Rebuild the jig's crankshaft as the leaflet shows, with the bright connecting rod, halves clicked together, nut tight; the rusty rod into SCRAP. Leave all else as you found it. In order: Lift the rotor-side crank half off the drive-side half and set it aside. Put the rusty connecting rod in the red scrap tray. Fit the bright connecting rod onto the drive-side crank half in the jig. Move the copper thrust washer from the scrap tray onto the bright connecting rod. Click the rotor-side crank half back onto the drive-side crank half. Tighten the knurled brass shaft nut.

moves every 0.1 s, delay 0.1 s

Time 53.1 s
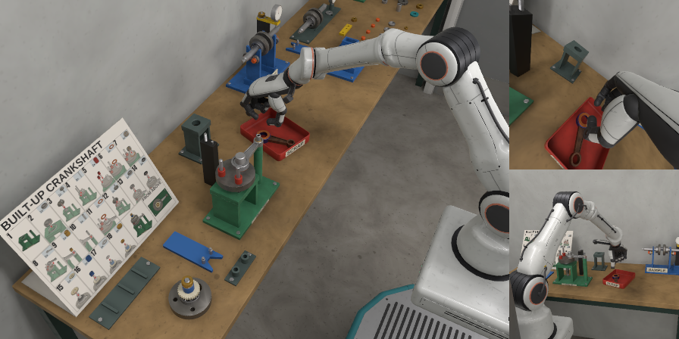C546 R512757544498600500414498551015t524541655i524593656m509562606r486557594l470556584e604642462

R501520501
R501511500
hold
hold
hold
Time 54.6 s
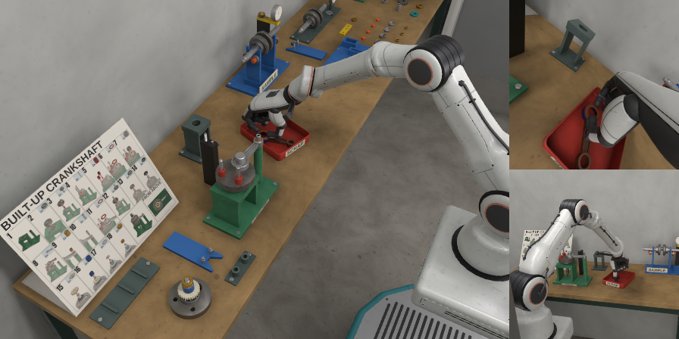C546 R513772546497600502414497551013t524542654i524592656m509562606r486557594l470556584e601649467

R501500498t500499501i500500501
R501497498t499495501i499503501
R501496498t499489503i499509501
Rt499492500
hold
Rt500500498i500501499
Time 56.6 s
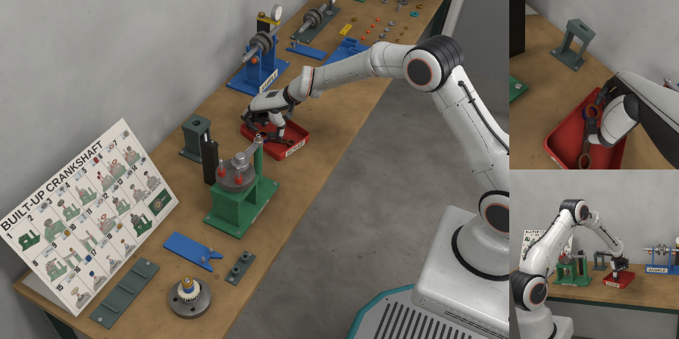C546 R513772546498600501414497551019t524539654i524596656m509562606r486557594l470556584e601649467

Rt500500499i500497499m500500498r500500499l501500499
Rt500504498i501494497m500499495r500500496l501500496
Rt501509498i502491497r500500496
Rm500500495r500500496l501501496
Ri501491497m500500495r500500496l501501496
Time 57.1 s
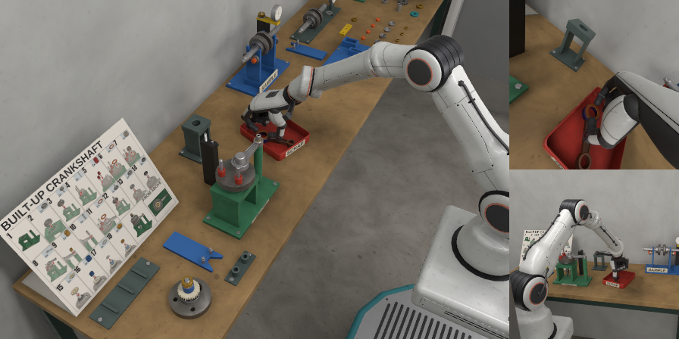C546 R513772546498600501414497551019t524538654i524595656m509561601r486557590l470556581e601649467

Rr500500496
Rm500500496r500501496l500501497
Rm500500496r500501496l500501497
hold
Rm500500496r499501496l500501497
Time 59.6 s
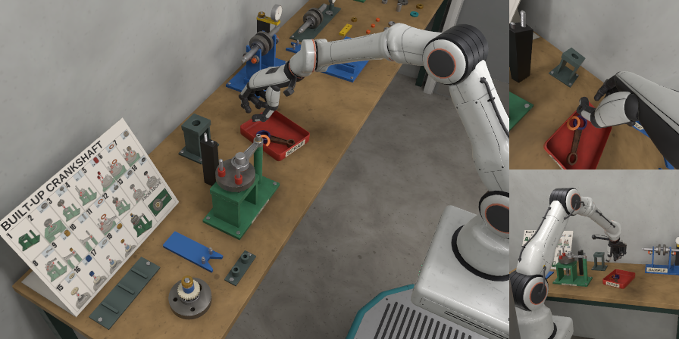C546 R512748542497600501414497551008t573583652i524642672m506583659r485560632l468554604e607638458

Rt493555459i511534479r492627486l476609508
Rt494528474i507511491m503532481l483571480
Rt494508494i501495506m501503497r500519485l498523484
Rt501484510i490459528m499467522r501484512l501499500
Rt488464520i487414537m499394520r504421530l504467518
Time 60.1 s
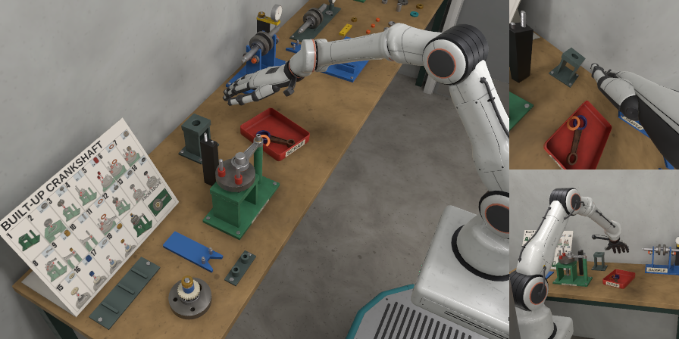C546 R512748542497600501414497551036t585644606i535692650m506711652r475702642l444668627e607638458

Rt471446516i491390523m502358472r508368494l516408508
R500500498t454437499i498411503m504390433r509380439l522395465
Rt460453491i501453494r509435429l517426444
Rt478473491i501487497l511476455
Rt489493495i500501500m500499494r500498490
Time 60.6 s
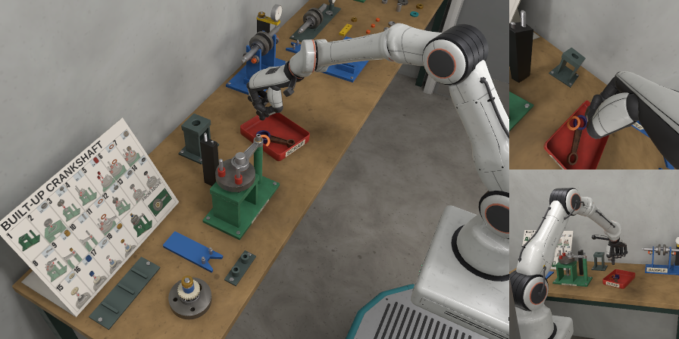C546 R512748542497600501414497551000t542568620i524568677m509563609r486557602l466555598e607638458

Rt495499496i500498499r500500494l502500492
R501505501t498499499l500501494
R502513503500500499500t497498499i500498500l500501495
R502525507
R503534509499500499500t498499499
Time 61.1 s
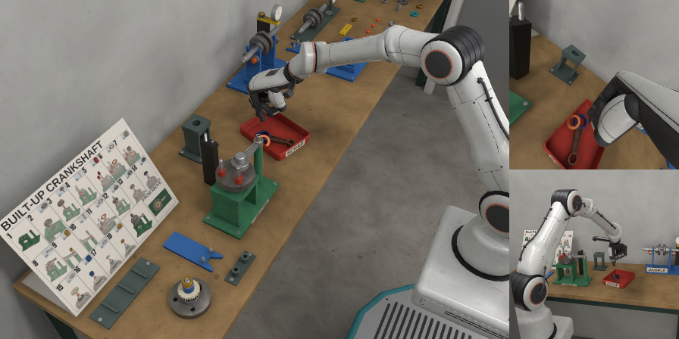C546 R512752544498600501414498551000t531563615i524568677m509562606r486557594l468555585e606639459

R503533509499500499500i500501500
R502524506
R501516502
R501512500501500500500i500498500
R501510498i500497499
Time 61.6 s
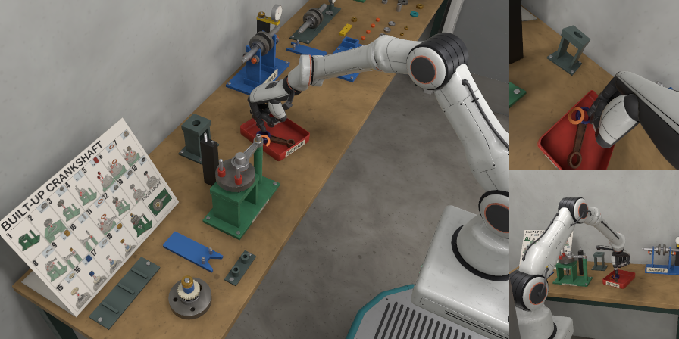C546 R513766548500600500414500551000t530563614i525568676m509562606r486557594l468555585e602647466

R500509498i500498500
R500506499500500500500i500502501
Ri500502501
hold
hold
R501500503
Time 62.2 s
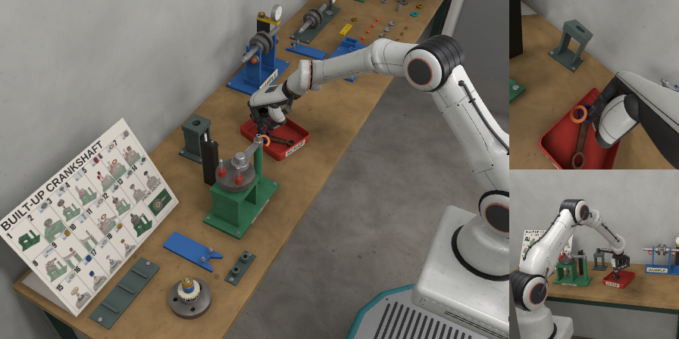C546 R513769548500600500414500551000t530563614i525568677m509562606r486557594l468555585e601649467

R502500508
R504500510
R505499511i499501500
R507498510
R508499509
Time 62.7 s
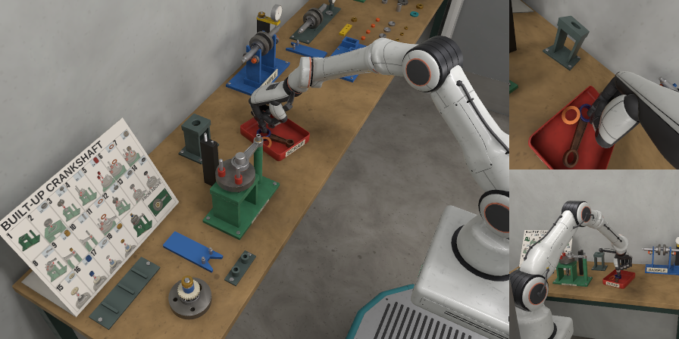C546 R514770552500600500414500551000t530563614i525567677m509562606r486557594l468555585e601651469

R508499508i499503501
R509500508
R509500508i499504501
R508499507i499504501
R505492504
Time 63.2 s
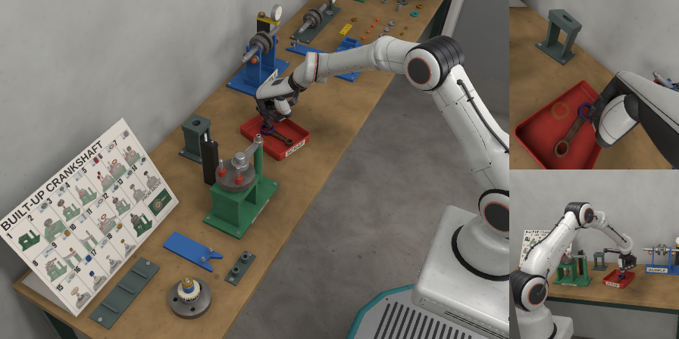C546 R519769557500600500414500551000t530562614i525567677m509562606r486557594l468555585e603652472

R502484501
R501476499i499503501
R501474498i500502501
R500476498
R500481498
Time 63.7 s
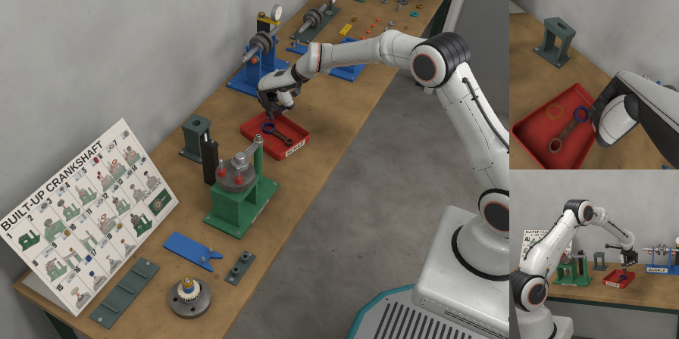C546 R520761559500600500414500551000t530562614i524568677m509562606r486557594l468555585e605648470

R500489498
hold
R501500498
hold
hold
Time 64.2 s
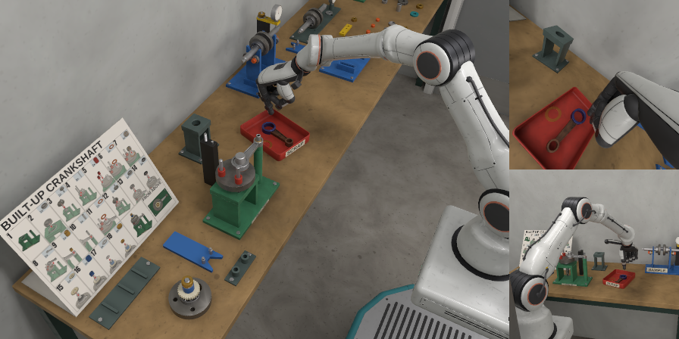C546 R520756558500600500414500551000t530562614i525569677m509562606r486557594l468555585e606646469

hold
Rt500501503i499504501
Rt499499522i497523505
Rt496476553i496548506
Rt493436558i498561501l501500500
Rt493428538i498554495
Rt496448511i500532495l501501500
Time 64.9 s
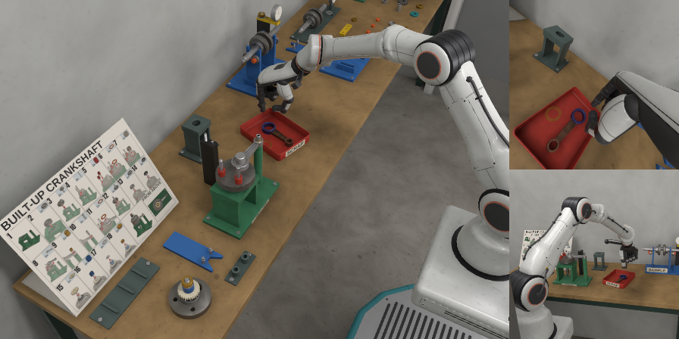C546 R520756558500600500414500551026t526541666i521613683m509562606r486557594l469555585e606646469

Rt499476497i501517495
Ri501506498
Rl501500500
hold
Rt500499500
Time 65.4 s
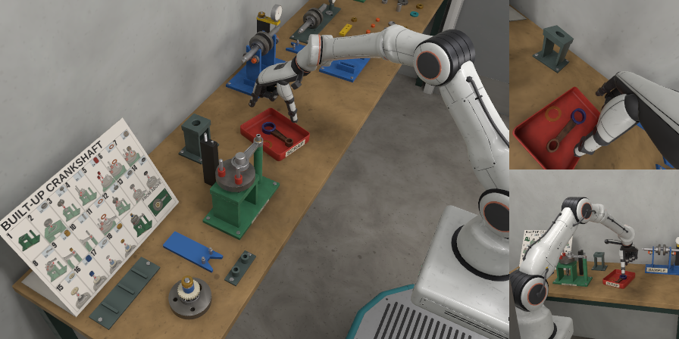C546 R520756558500600500414500551097t522485675i522644678m509562606r486557594l470556585e606646469

hold
hold
hold
R500500496500501500500t500502500i500499500
R499501493500502500500t500507501i500494500
R499501491501502501500t500512501i500490500
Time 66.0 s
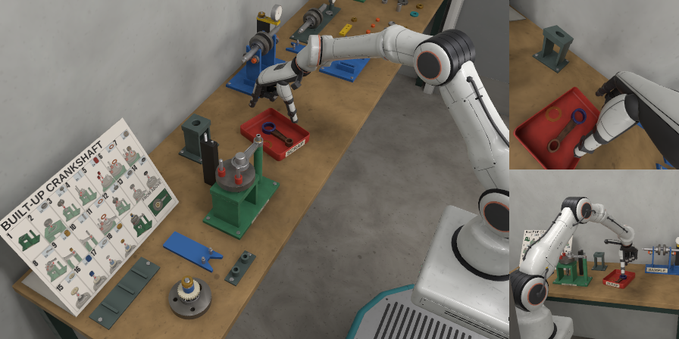C546 R520756558500600500414500552094t522486675i522641679m509562606r486557594l470556585e606646468

R499501492501502501500t500515501i500491499
R499501492500502500500t500514500i500491499
R499502491500502500500t500513500i500489500
R499502491500502500500t500512500i500487500
R499501492500502500500t500513500i500487500
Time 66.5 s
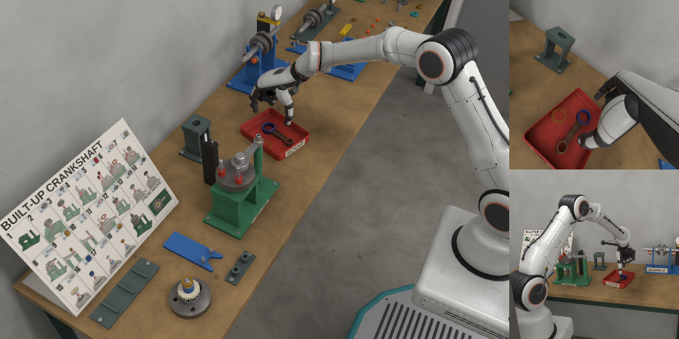C546 R519757554499600500416499555065t522507676i522625678m509562606r486557594l470555585e606644466

R499501492500502500500t500511500i500488495
R499501492501502500500t500510497i500488487
R499502492501502500500t500509492i502488480
R499502491500502500500t500510483i501493486
R499502492500502500500t501507485i501497492
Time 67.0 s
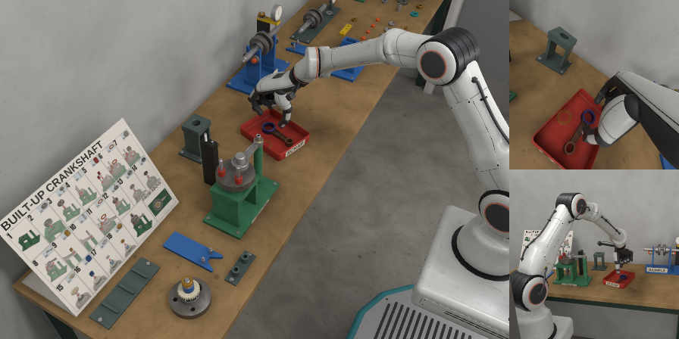C546 R518758550499600501419499558036t522524671i523603661m509562606r486557594l470556585e606642464

R499502491500502500500t500502492i500498497
R499502491501502501500t500503495i499500500
R499501492501502501500t500504498i500497500m500500498r500500498l500500499
R499501492500502500500t500501497i500499500m500500499r500501500l501500500
R499501492500502500500t500501501
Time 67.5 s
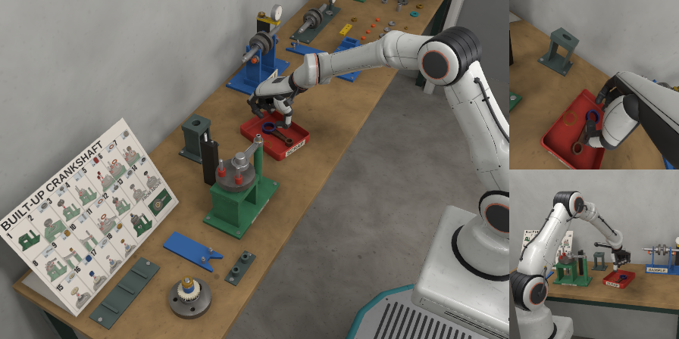C546 R517759547498600502421498561027t522532657i523600657m509562605r486557593l470556584e605641461

R499502492500502500500t501507497i501494497m500500497r500501497l500500498
R499502492500503500500t501501497i500501499m500500501r500499500l500500501
R499501492t501500497i500502500r500499501l500500501
R499501491501502500500
R499502491501502500500
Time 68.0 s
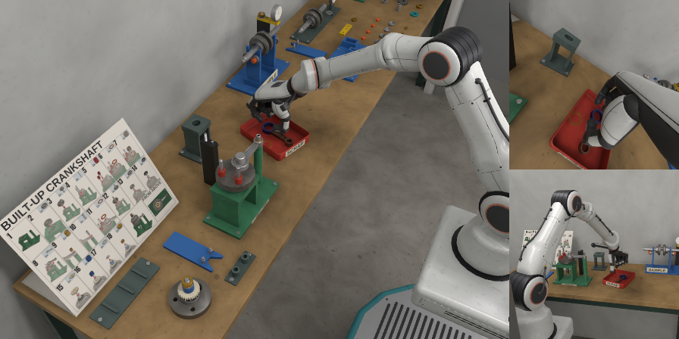C546 R516760543498600502424498565026t523534654i524600656m509562605r486557594l470555585e605640459

R499502492500502500500
R500503493500502500500
R500505493500502500500
R499509493
R499513494500501500500
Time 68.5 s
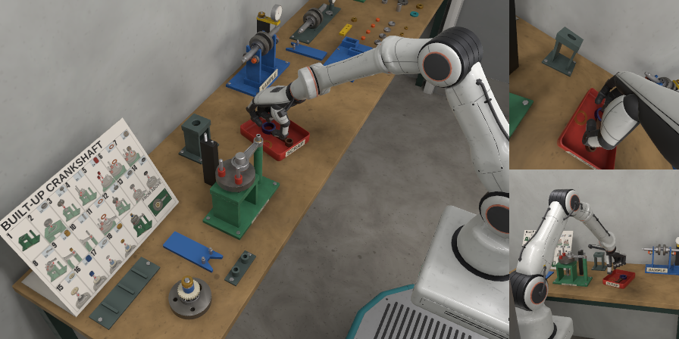C546 R515762540498600502426497567026t523533654i524600656m509562606r486557594l470556585e604639457

R500517496
R500516498
R501511499
hold
hold
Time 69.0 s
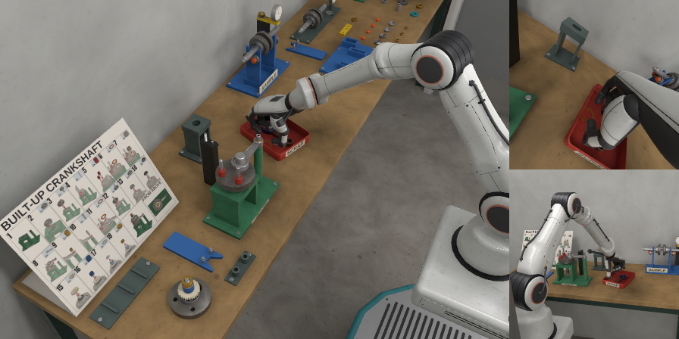C546 R515770539498600502427497568026t523533654i524600656m509562606r486557594l470556585e602642459

hold
R500506498501501500500i500499500
R499512498
R499515498
R500513499
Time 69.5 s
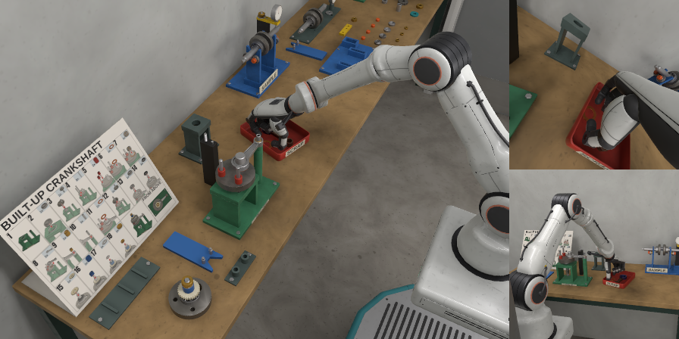C546 R515773539498600502427497569026t523533654i524600656m509562606r486557594l470556585e601643460

R500510498
R500507498
R500504499
Rt500501501
hold
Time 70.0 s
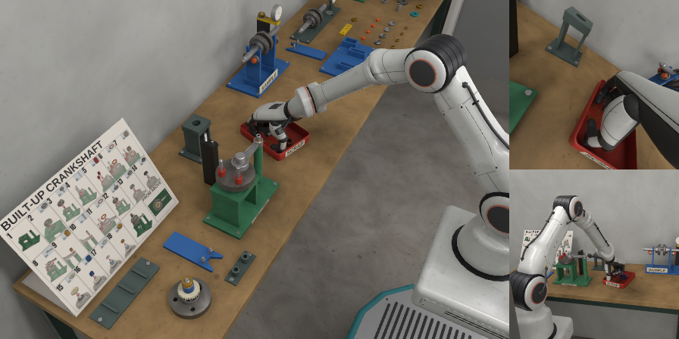C546 R515777539498600503427497568026t523533654i524599656m509562606r486557594l470556585e599645461

R501503498
Rt500504501i500498500
Rt501506501i501495501
hold
Ri500495500
Ri500495500
Rt500500499i500497499m500500499r500501499l500500499
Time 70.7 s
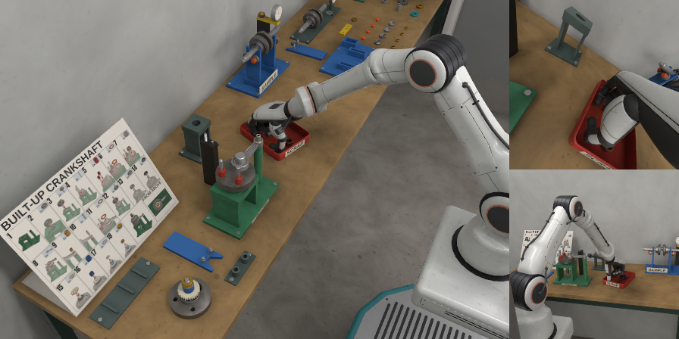C546 R515777539498600503427497569019t524538655i524595657m509562606r486557594l470556585e599645461

Rt500504498i501494497m500500496r500500496l501500496
Rt500507497i501492496m500499495
Rm500500495r500500496l501501496
Rt501509498i502491497m500500495r500500496l501501496
Rm500500496r500500496
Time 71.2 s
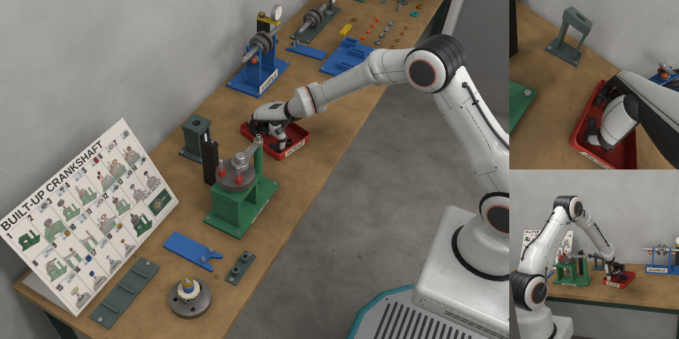C546 R515777539498600503427497569019t524538654i524595656m509561601r486557590l470556581e599645461

Rm500500496r500501496l501501497
Rm500500496r500501496l500501497
Rt500510497i501489496m500500496r500501496l500501497
R502500498t501512496i502487495m500500496r499501496l500501497
R502496499t501513496i502486495m500501496l500501497
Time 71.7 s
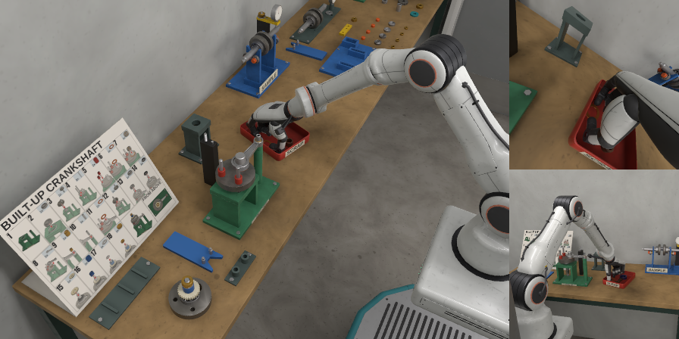C546 R515777539498600503427497569019t524538654i524595656m509562594r486557584l470558576e599645461

R502491499r499502498
R501486499t501510497i502490496m500502498r500502498l500501498
R501484499t500506499i501493498m500502498
R501483499r500502498
R501484499t500506498
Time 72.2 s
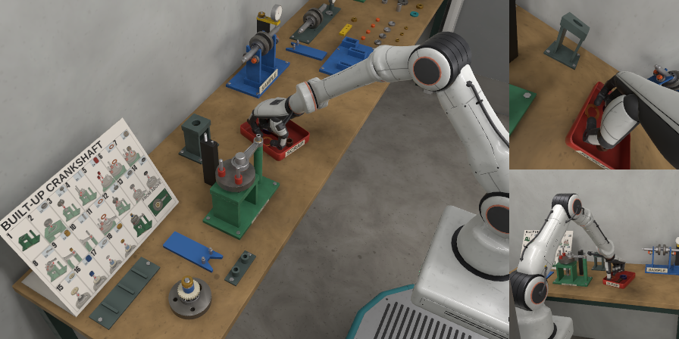C546 R515772539498600503427496569020t524538654i524594657m509564589r486560580l469559572e601642459

R500484499
R500480498
R500474497
R499462494
R497453491500499500500
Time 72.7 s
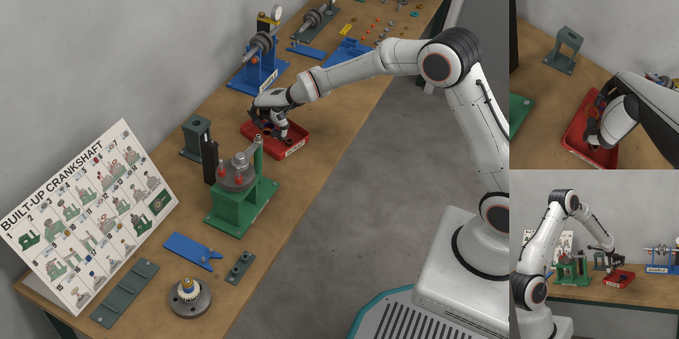C546 R515762539498600503427496569020t524537655i524594657m509564588r486561579l469559572e604638456

R496448485500498500500t500507498i501493497
R494449479t500508497i502492496
R492453471499497499500t500510497i502490496
R490457465499496499500t500511496i502489495
R488463460500496499500t500513496i502488495
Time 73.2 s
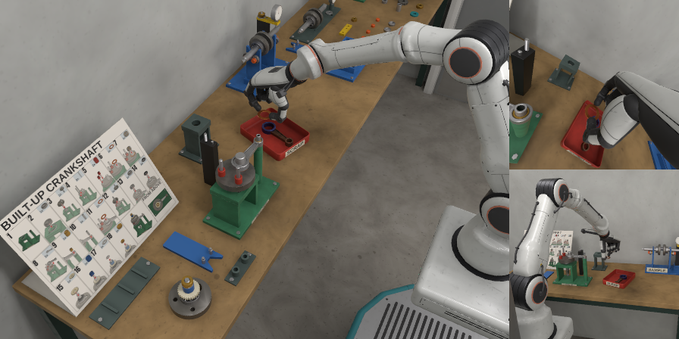C546 R512736530497600503425496566020t524537655i524594657m509564588r486561579l469559572e612628445

R487470456500496500500t501514495i502487494
R485476451499495500500
R485481448499494499500
R484486446499494499500
R484489447499495500500
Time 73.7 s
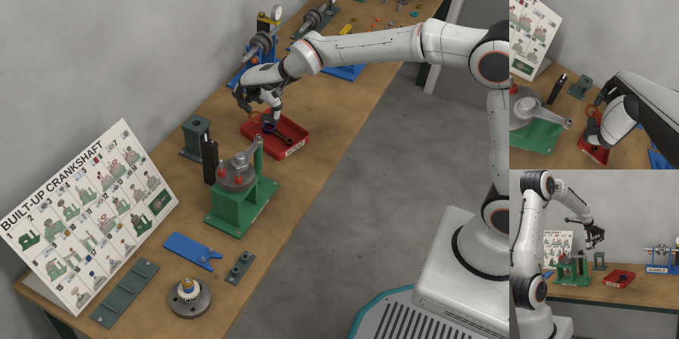C546 R505720507498600503420496560020t524537655i524594657m509564588r486561579l469559572e618622433

R485490447499495500500
R485493448499495500500
R487503457500495500500
R491514467
R495520480499498500500
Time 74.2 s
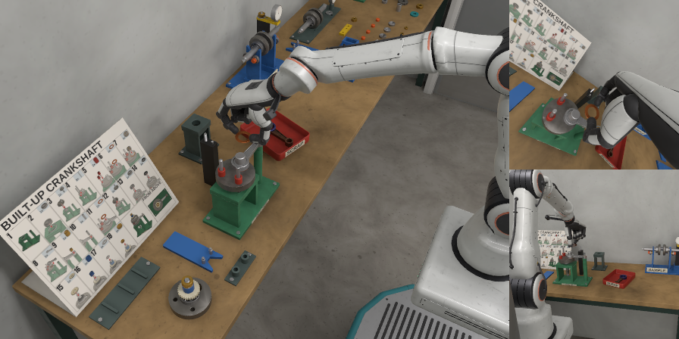C546 R497717481497600503415496553020t524537655i524594657m509564588r486561579l469559572e620619425

R498519491t500513496i502488495
R500513497t500514495i502487494
Rt500510496i502490496
Rt500508497i502492497
Rt500506497i501494497
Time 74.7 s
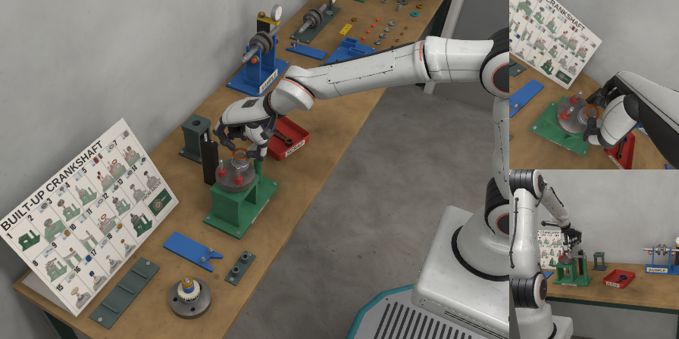C546 R495724476498600502414497551020t524538655i524594657m509564588r486561579l469559572e617620425

hold
R500501499499500500500
R500502499498499499500
R500504499
R500505499
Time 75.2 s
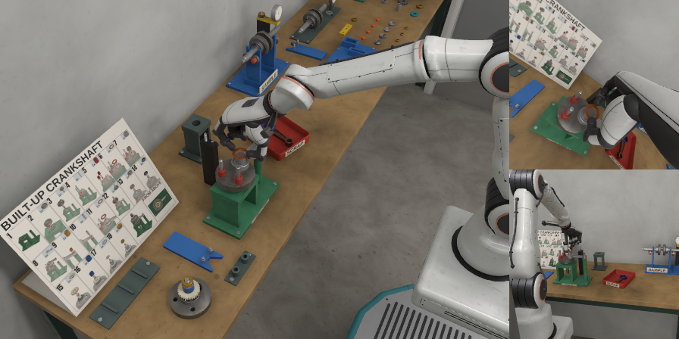C546 R495725476498600501414498551021t524537654i524594657m509564588r486561579l469559572e617620425

R501507499
R501506499
R500504498
hold
hold
